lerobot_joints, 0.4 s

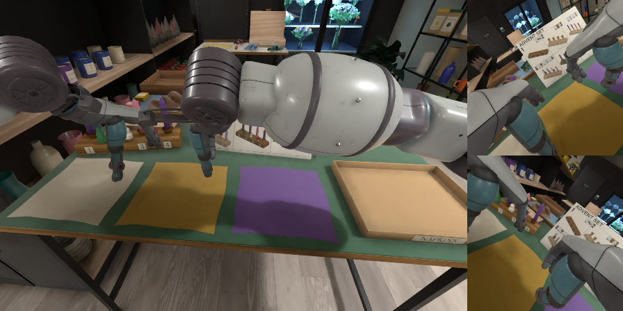R joints 123 25 -80 119 55 -92 78, 660 101 126, 1 0 -100, 98 22 1, 44, tips 21 25 153, 30 90 155, 5 90 154. L joints 101 70 -52 127 71 -77 41, 656 273 136, -3 -5 -100, -97 23 2, 119, tips 21 13 152, 30 -130 154, 6 -130 154. Torso joints 284. Base. Head 4 37. Camera 264 6 448, 80 6 -60, 7 -100 0
{"right_j1.pos": 123.0, "right_j2.pos": 25.0, "right_j3.pos": -79.6, "right_j4.pos": 119.4, "right_j5.pos": 54.9, "right_j6.pos": -92.4, "right_j7.pos": 77.9, "right_grip.pos": 37, "right_thumb_x.pos": 20.7, "right_thumb_y.pos": 25.2, "right_thumb_z.pos": 153.0, "right_index_x.pos": 30.1, "right_index_y.pos": 90.1, "right_index_z.pos": 154.7, "right_middle_x.pos": 5.4, "right_middle_y.pos": 90.1, "right_middle_z.pos": 154.1, "left_j1.pos": 101.2, "left_j2.pos": 70.3, "left_j3.pos": -52.0, "left_j4.pos": 126.8, "left_j5.pos": 71.1, "left_j6.pos": -77.3, "left_j7.pos": 41.2, "left_grip.pos": 100, "left_thumb_x.pos": 21.4, "left_thumb_y.pos": 13.5, "left_thumb_z.pos": 151.9, "left_index_x.pos": 29.9, "left_index_y.pos": -129.6, "left_index_z.pos": 153.6, "left_middle_x.pos": 5.7, "left_middle_y.pos": -130.1, "left_middle_z.pos": 154.5, "t1.pos": 284.4, "forward.pos": 0.0, "left.pos": 0.0, "turn_left.pos": 0.0, "pan.pos": 4.0, "tilt.pos": 37.0}

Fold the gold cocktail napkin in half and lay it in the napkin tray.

{"right_j1.pos": 123.2, "right_j2.pos": 25.0, "right_j3.pos": -79.5, "right_j4.pos": 119.4, "right_j5.pos": 55.0, "right_j6.pos": -92.6, "right_j7.pos": 77.9, "right_grip.pos": 37, "right_thumb_x.pos": 20.9, "right_thumb_y.pos": 25.0, "right_thumb_z.pos": 153.0, "right_index_x.pos": 30.0, "right_index_y.pos": 89.3, "right_index_z.pos": 154.7, "right_middle_x.pos": 5.4, "right_middle_y.pos": 89.4, "right_middle_z.pos": 154.0, "left_j1.pos": 108.8, "left_j2.pos": 71.1, "left_j3.pos": -60.8, "left_j4.pos": 126.4, "left_j5.pos": 70.9, "left_j6.pos": -76.5, "left_j7.pos": 43.5, "left_grip.pos": 100, "left_thumb_x.pos": 21.4, "left_thumb_y.pos": 13.5, "left_thumb_z.pos": 151.9, "left_index_x.pos": 29.9, "left_index_y.pos": -129.6, "left_index_z.pos": 153.6, "left_middle_x.pos": 5.7, "left_middle_y.pos": -130.1, "left_middle_z.pos": 154.5, "t1.pos": 282.4, "forward.pos": 0.0, "left.pos": 0.2, "turn_left.pos": 0.0, "pan.pos": 4.0, "tilt.pos": 37.0}
